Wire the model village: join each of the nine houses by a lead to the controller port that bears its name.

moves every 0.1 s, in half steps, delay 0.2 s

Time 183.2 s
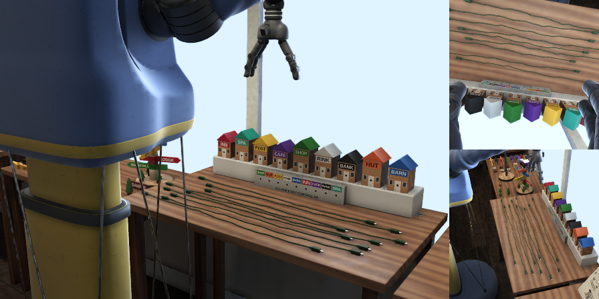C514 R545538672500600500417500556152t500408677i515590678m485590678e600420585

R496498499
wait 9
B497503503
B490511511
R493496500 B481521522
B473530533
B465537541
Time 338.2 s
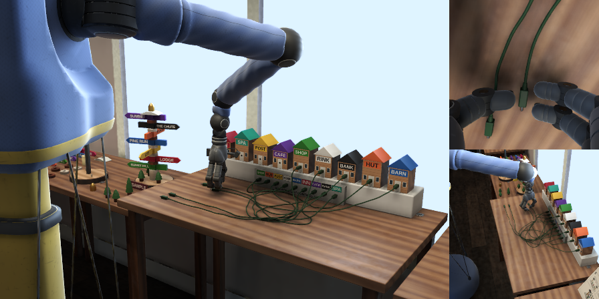C514 R498656714496600501468500405021t500478659i515521660m485521660e547515633

R498516499
R498510499
R498504499
hold
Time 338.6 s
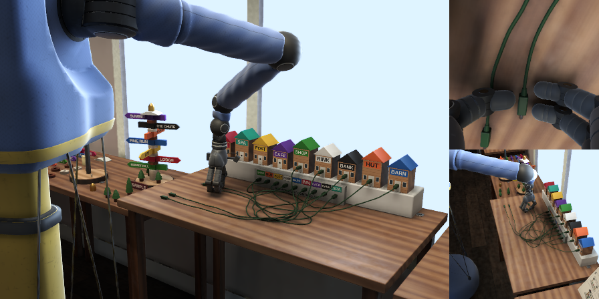C514 R498660714496600501468499405021t500478659i515521659m485521660e547517633

Ri500500501
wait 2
R498498499500502500500t500504500i500496501m500495500
R497494500
R497494500501502498500t500504500i500495500m500495500
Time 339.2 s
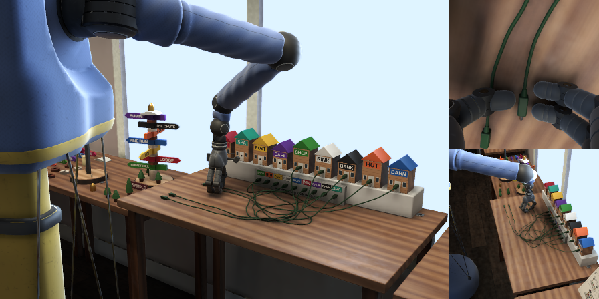C514 R498660714497600501468500405020t500478658i515521659m485521660e547517633

Rt500503500i500495500m500495500
R497496498t500503500i500495500m500495500
Rt500503500i500495500m500495500
Rt500498500i500495500m500500499
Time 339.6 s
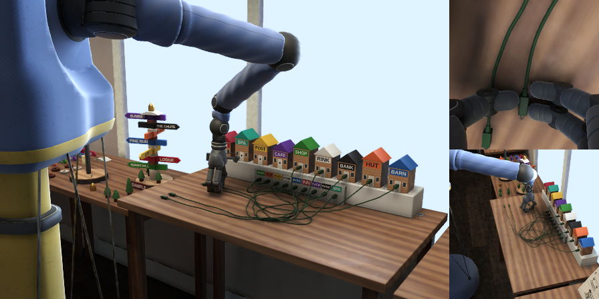C514 R498660714497600501466500406009t500483659i515515660m485515660e547517633

Rt500500499i500499499m500499499
Rt500507496i500495497m500494497
Rt500514493i500491495m500489495
Rt500517490i500488492m500486492
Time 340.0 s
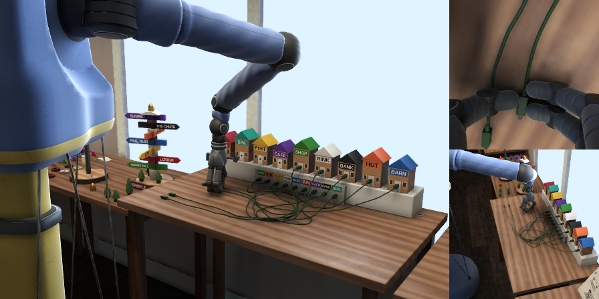C514 R498660714497600501467500406008t500482659i515512660m485513660e547517633

R500494497i500488493m500486492
R509476495i500488493
R519456492500504500500
R531444489500522500500m500485492
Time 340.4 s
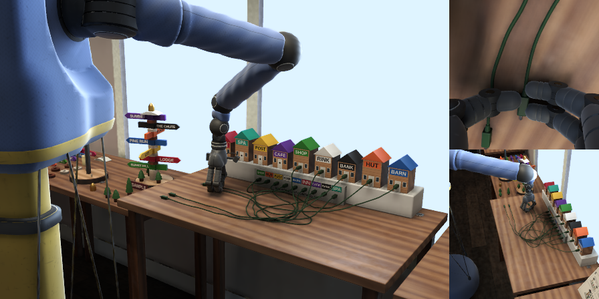C514 R498659714497600501467500406004t500485658i515510659m485513660e548516632

R538442486500540500500
R544444486500552500500e525476464
R541448486499556502500e524480463
R539450489499558502500
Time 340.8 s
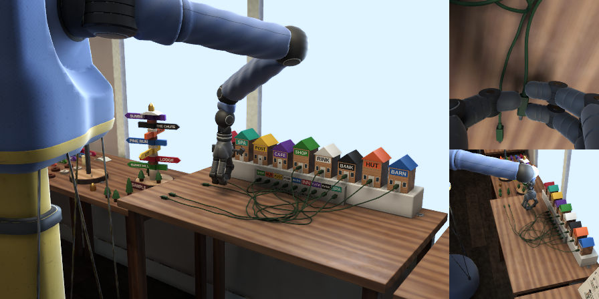C514 R506648712497600502448501415004t500485658i515510659m485512660e554511624

R538456486498558499500
R537458488498558499500
R537460488498558499500
R540464488498558499500
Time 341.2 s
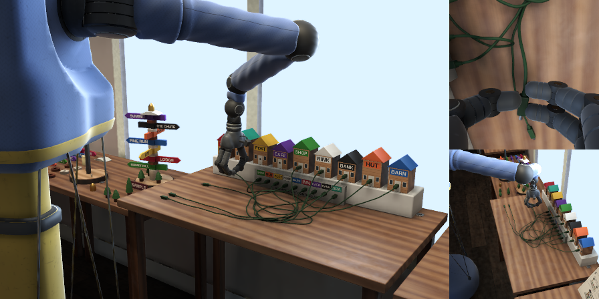C514 R515638709498600503417500444004t500485658i515510659m485512660e558508616

R544470486498558499500e512490474
R547478485500558500500
R549484485500556500500
R552490485497556500500
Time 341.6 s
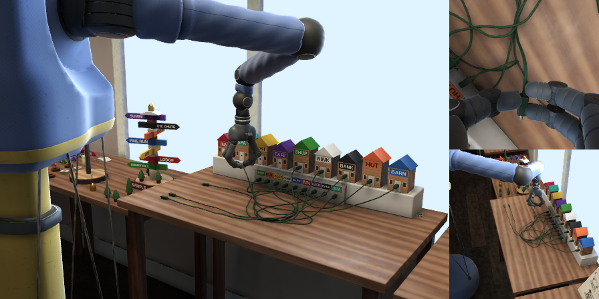C514 R523632707500600503402500479004t500485658i515510659m485512660e560506611

R557494488497558500500
R561500496500558500500
R563504503501554498500e502506494
R561508512498546499500
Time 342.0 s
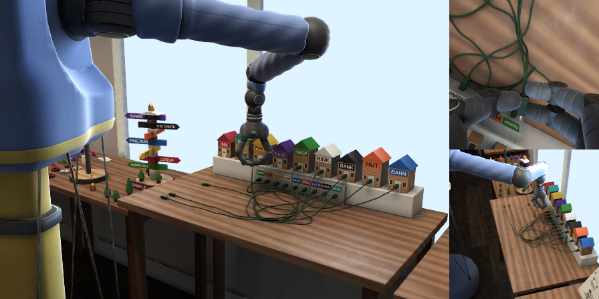C514 R537630704500600502404500527004t500485658i515510659m485512660e563507604

R554508521498534499500
R541506529501518498500
R526506525501506498500
R513500513
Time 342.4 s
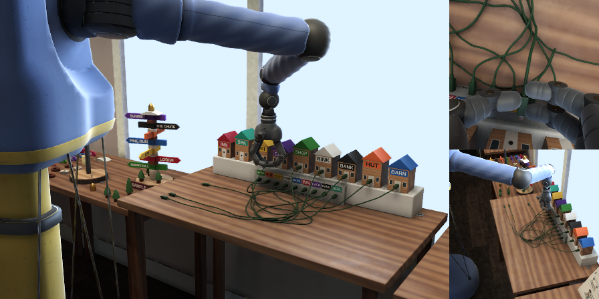C514 R550633708501600501417500555004t500485658i515510659m485512660e562508607

hold
hold
hold
R503498510499496502500
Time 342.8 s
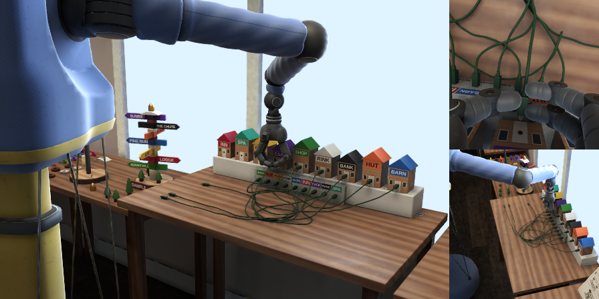C514 R553633711501600502417500556004t500485658i515510659m485512660e561509608

R508500519496492502500
R511498521496494502500
R509496515
R508494509
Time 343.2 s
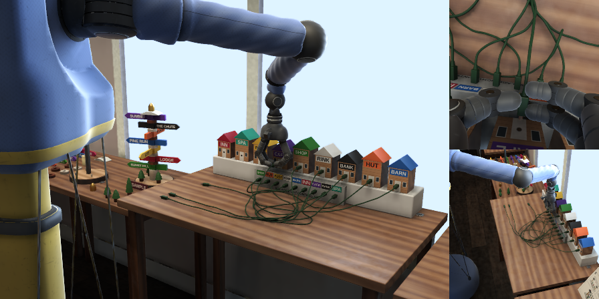C514 R554634713500600500416500554004t500485658i515510659m485512660e560509611

R507494508
R507496510
R507498513
R509496515
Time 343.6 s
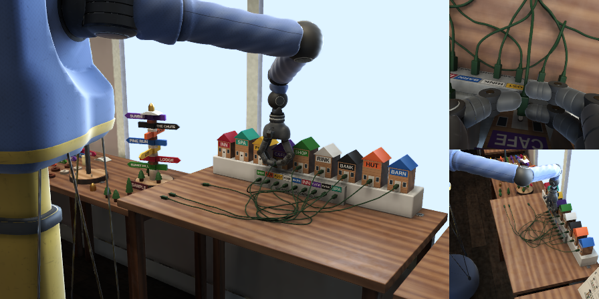C514 R556634715499600500415500553004t500485658i515510659m485512660e559509614

R509496515
R507496510
hold
hold
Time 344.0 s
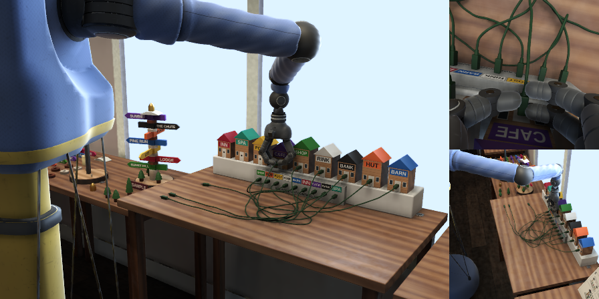C514 R557634717500600499415500553004t500485658i515510659m485512660e557510617

R502496504t500514491i500490494m500487493
R497496500t500506496i500498498m500495497
Rt500496499i500507500m500505499
Rt500493501i500510501m500508500
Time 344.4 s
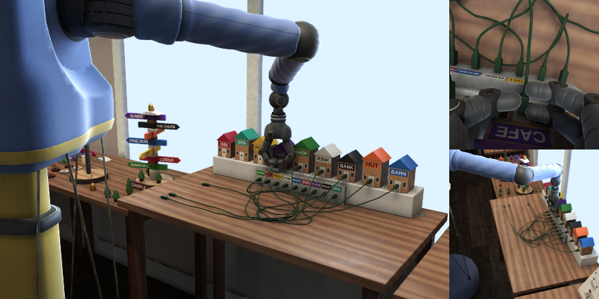C514 R557634717500600500415500553004t500485658i515510659m485512660e558510616

R498494499t500492501i500510501m500508500
R497490498t500494501i500506501m500507501
R492474491i500502501m500505501
R482458481500498500500t500498500e509478485
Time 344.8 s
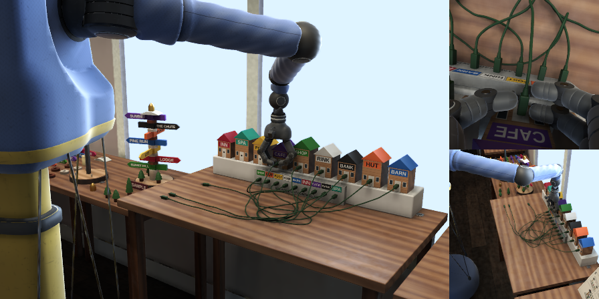C514 R557634718500600500415500553019t500478659i515520660m485520660e558509616

R464454462500486500500t500501500m500499500
R445458447500472500500i500499500
R430474446500462500500t500502500m500498500
R422484458500454500500
